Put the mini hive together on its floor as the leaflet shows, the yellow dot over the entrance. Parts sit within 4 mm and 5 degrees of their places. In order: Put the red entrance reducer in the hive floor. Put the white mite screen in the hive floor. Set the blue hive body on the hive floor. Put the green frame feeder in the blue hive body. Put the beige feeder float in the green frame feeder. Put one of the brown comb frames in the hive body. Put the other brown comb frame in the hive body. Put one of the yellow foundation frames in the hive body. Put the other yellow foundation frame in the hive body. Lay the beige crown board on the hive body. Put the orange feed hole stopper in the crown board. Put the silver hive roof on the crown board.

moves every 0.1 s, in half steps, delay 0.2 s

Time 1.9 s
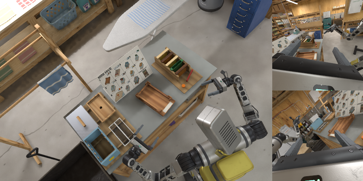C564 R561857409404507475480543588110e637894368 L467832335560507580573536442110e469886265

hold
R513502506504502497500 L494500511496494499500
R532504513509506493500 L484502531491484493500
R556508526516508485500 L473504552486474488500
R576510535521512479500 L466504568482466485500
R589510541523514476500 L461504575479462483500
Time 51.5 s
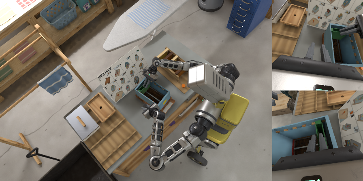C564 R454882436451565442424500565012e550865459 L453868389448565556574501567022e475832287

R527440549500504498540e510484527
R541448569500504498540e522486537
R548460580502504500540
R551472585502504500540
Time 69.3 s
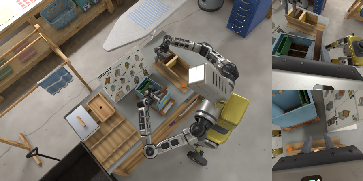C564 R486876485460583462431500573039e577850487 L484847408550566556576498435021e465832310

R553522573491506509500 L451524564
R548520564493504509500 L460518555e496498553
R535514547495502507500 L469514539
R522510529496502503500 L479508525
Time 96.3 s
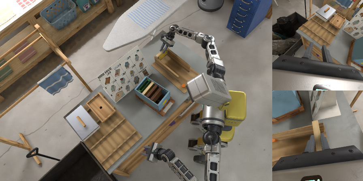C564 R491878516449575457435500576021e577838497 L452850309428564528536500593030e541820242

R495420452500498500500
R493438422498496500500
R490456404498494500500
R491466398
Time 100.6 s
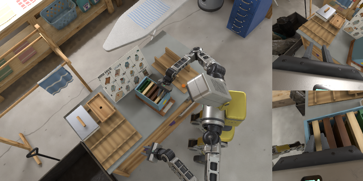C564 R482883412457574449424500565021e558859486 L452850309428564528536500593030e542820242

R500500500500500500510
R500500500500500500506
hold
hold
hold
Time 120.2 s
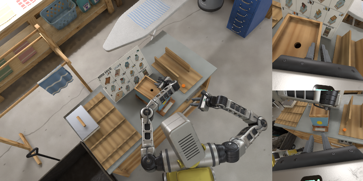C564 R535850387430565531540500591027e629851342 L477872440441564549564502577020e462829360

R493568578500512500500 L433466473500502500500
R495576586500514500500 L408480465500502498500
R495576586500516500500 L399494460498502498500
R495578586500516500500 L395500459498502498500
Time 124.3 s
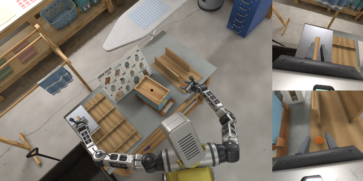C564 R529911448445564553569500573050e591867355 L322888378453569554575500566020e391827295

hold
hold
R502498500498500500460
R502500500498500500460
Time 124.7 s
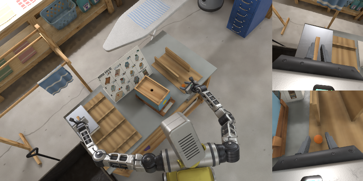C564 R529913448444564553569500573050e590868355 L322888378453569554575500566020e391827295

R500500500500500500460
R500500500500500500490
R500500500500500500490
R500500500500500500490
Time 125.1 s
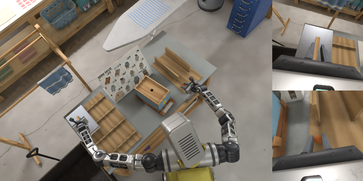C564 R529913448444564552569500573027e590868355 L322888378453569554575500566020e391827295

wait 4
R500476500
R498450500
R494422499
R485408494
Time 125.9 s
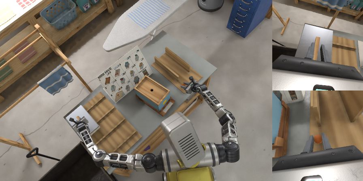C564 R528906448444564552569500573027e592866355 L322888378453569554575500566020e391827295

R475402492e510482515
R462404487
R449410483
R439414481 L500498500
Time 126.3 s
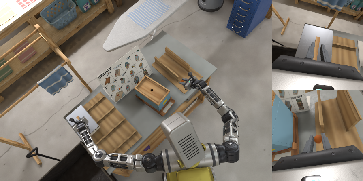C564 R522885446444564553569500572027e594862358 L322888378453569554575500566020e391828295

R428428476
R419438474
R413448472
R409456471
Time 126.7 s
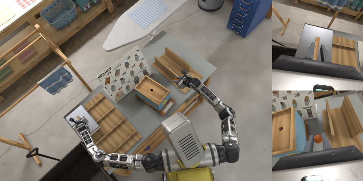C564 R509871441444564552569500573027e587857363 L322888378453569554575500566020e391827295

R404470468
R400480468
R400490468
R402500468
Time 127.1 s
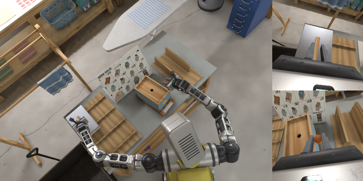C564 R488864435444565552569500573027e574853366 L322888378453569554575500566020e391827295

R413512470
R430524476
R456528486
R477528493500502502500
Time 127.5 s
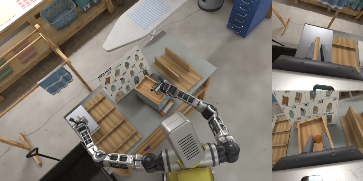C564 R469866429444565553569500573027e560851365 L322888378453569554575500566020e391827295

R493516497
R498506498500500500500
hold
hold
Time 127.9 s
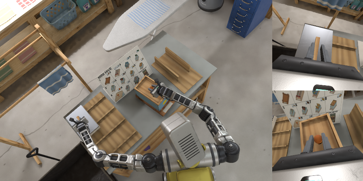C564 R466870428444564553569501572027e558853364 L322888378453569554575500566020e391827295

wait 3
R502508500
R502518498
R502522498
R500518500
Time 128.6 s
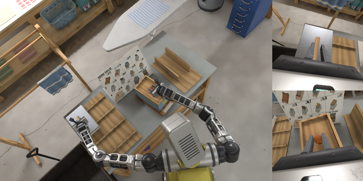C564 R466872427445564553569500572027e558853363 L322888378453569554575500566020e391827295

R500516500
R500516500
hold
hold
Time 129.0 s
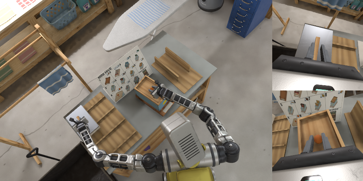C564 R467875427445564553569500572027e558855363 L322888378453569554575500566020e391827295

hold
R500500500500500500514
hold
hold
hold
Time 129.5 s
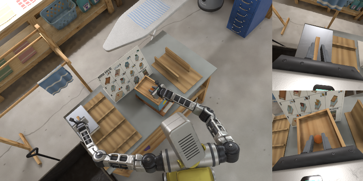C564 R467876427445564553569500572041e558855363 L322888378453569554575500566020e391827295

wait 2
R500474500 L500500500500500500522
R506450497500500500540
R535442489500504498540e525494508
R566452482500510498540
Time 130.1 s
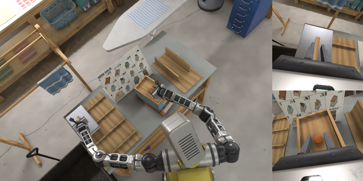C564 R467870427444564553569500572055e558853364 L322888378453569554575500566042e391827295

R592466476500512500528
R603482471500514500500
R609492470500516500500
R611498469500516500500 L500502500
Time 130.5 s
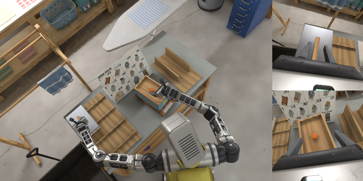C564 R482863423448564557574500567110e573857364 L322888378453569554575500566042e391827295

R610502467498514498500 L496516503
R610506467498514498500 L495532507e504510526
R611508469500516500500 L494542511e507514535
R611510469500516500500 L493540509
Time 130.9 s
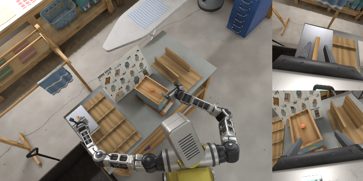C564 R505862416455564562581500559110e592862359 L322890378453569554575500566042e392829298

R610510467500514498500 L495536505
R610514467498514498500 L496530503
R610514467498516500500 L500526500
R608514468500516500500 L500520500500500500460
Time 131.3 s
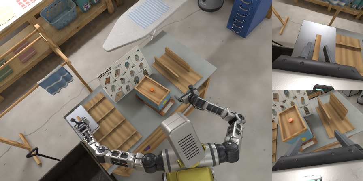C564 R529864409462564567587499549110e611863349 L321899380453569554575500566042e393833303

R599514471500514498500 L500512500500500500460
R587514475500512498500 L500504500500500500475
R564510482498508500500
R541506488498506500500
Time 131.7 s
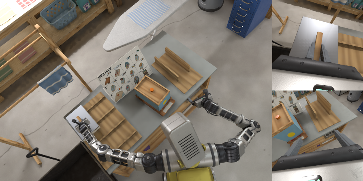C564 R551866403470564571592499540110e629860335 L321902380453569555575500566020e394835305

R519504495
R506502497
hold
hold
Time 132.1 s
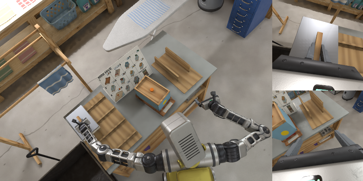C564 R559868401472564571593500536110e634857330 L321902380453569555575500566020e394835304

L500478500
L502450502
L513418506
R502500500 L534404511
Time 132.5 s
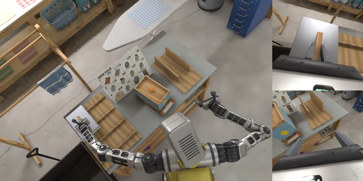C564 R558868401472565571593500536110e634857330 L321899380453570554576500566020e393831302

L557412518500498500500
L576428525
L590442531502498500500
L596450532502498500500
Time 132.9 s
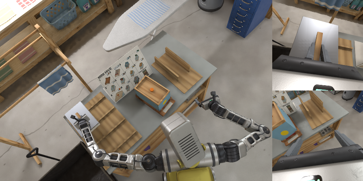C564 R559868401472565571593500536110e634857330 L330882383452570553575501566020e391824293

L600458534502498502500
L600462536502498500500
L602468535502498500500
L604472535500498500500
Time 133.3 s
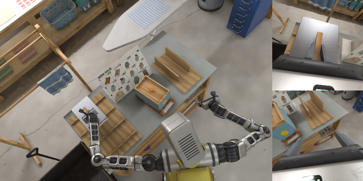C564 R559868401472565571593500536110e634857330 L350872389451570552573501568020e391823291

Re500500500 L606476535500498500500e503488536
L606478535
L604478533500498500500
L604482533500498500500
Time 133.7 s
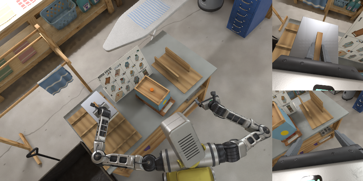C564 R559868401472565571593500536110e634857330 L374866398450570551572500570020e392821298

L604484533502498500500
L606484533500498500500
L604486533500498500500e529484573
L604486533500498500500e535482576
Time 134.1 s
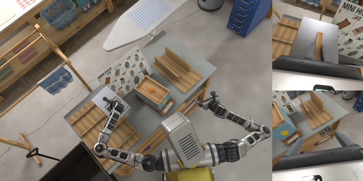C564 R559868401472565571593500536110e634857330 L394863404449570550570500571020e395820312

L604488533500498500500e542488577
L604488533500498500500e548488576
L604490533502498500500
L604490533502498500500
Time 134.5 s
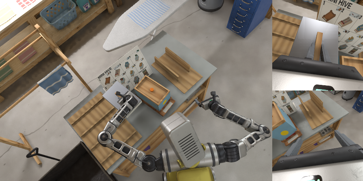C564 R559868401472565571593500536110e634857330 L416861411448570549569501573020e404816328

L604492531
L604492533500498500500
L604492533
L604492531e585494558
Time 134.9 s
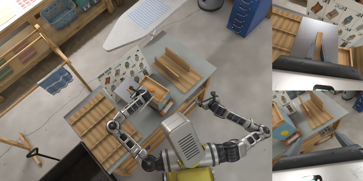C564 R559868401473565571593500536110e634857330 L441859419446570548567500574020e418816344

L595494528502498500500e582492547
L580496524
L559496518
L538496511500500500500
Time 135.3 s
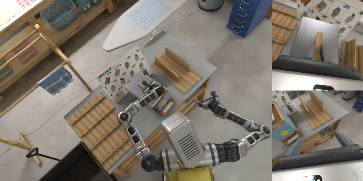C564 R559868401472565571593500536110e634857330 L460859425446570547565500576020e436815354

L519496505
hold
L500498500
hold
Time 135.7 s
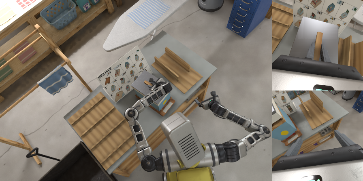C564 R559868401472565571593500536110e634857330 L467858427446570547565500576020e441815356

hold
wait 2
L500510498
L500520498500498502500
L498526498
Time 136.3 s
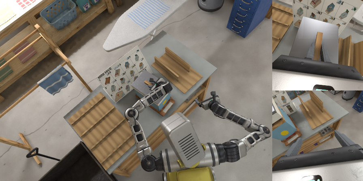C564 R559868401472565571593500536110e634857330 L467859427446570547565500576020e441816356

L500522498
L500520498
L502518500
L500520500
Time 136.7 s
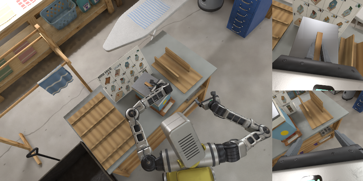C564 R559868401472565571593500536110e634857330 L466864427445569546565501576020e441818356

L502518500
L500516498
L502514498
L500508500
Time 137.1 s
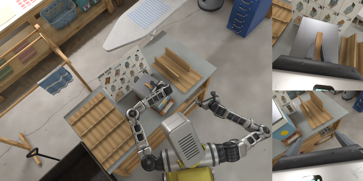C564 R559868401472565571593500536110e634857330 L466869427445569546565501576020e441820357

L502502500
hold
hold
L500500500500500500514
hold
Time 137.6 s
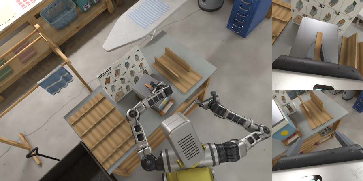C564 R559868401472565571593500536110e634857330 L466870427445569547565500576020e441821357

hold
hold
hold
hold
L500476500
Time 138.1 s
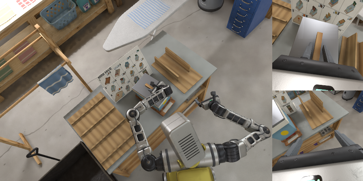C564 R559868401472565571593500536110e634857330 L466870427445569547565500576034e441821357

L499450496500504500540
L491436483500514500540
L483438470500524502540
L478448461502532502540
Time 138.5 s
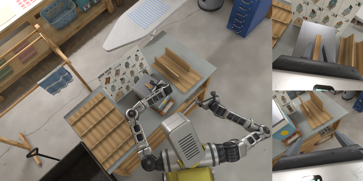C564 R559868401472565571593500536110e634857330 L466862425447569549568500573034e438817355

L477464457502536502540
L477476455500536500540
L479480455500536500540
L479484455500536502536
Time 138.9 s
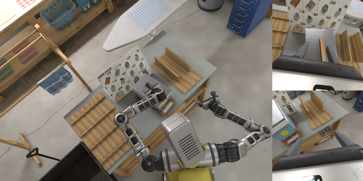C564 R559868401472565571593500536110e634857330 L461853416460568562584500554074e421812345

L479486453502536502500e431498431
L479490453502536500500e434502425
L479492453502538500500e439504418
L477492453500538500500
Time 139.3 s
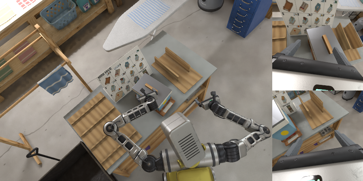C564 R559868401472565571593500536110e634857330 L456849405481566572597500525110e406812331

L479494453500536500500
L479494453502536500500
L479494451502536500500
L481496450502538500500
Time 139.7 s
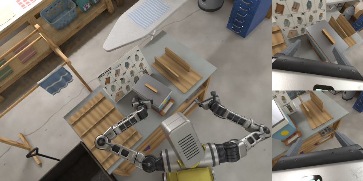C564 R559868401472565571593500536110e634857330 L452848394502566575600500498110e395815311

L481498452502536500500
L484498460502530500500
L490498471502522500500
L494500485
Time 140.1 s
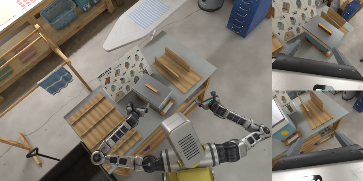C564 R559868401472565571593500536110e634857330 L448847386519564574597500476110e391820291

hold
hold
hold
hold
hold
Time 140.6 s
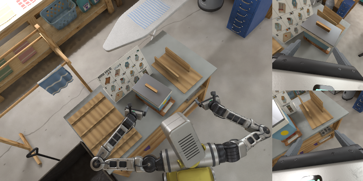C564 R559868401472565571593500536110e634857330 L448847384522564574596500471110e391821287

hold
hold
hold
hold
L500500500500502500500
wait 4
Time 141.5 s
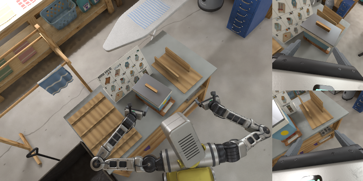C564 R559868401472565571593500536110e634857330 L448847384523564573596500471110e391821287

hold
hold
hold
hold
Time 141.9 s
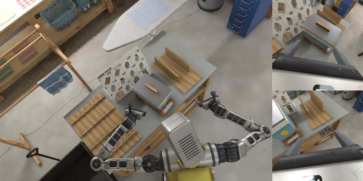C564 R559868401472565571593500536110e634857330 L448847384522564573596500471110e391821287

done
